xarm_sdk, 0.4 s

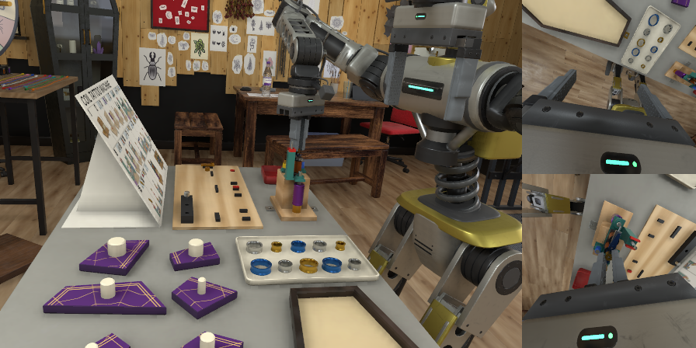R 302 -154 158, 0 0 -100, 92 40 0, 12. L 328 252 319, 0 0 -100, 0 -100 0, 110. Base. Camera 728 706 383, -35 -89 -30, -94 35 7
right.set_servo_cartesian([302.3, -154.2, 158.2, -179.9, 0.0, 113.4])
right.set_gripper_position(94)
left.set_servo_cartesian([328.3, 251.6, 319.1, -180.0, 0.0, 0.0])
left.set_gripper_position(850)
base.move(0.0, 0.0, 0.0)

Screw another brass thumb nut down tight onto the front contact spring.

right.set_servo_cartesian([302.2, -154.2, 158.2, -180.0, 0.0, 106.2])
right.set_gripper_position(1)
base.move(-0.1, 0.0, 0.0)
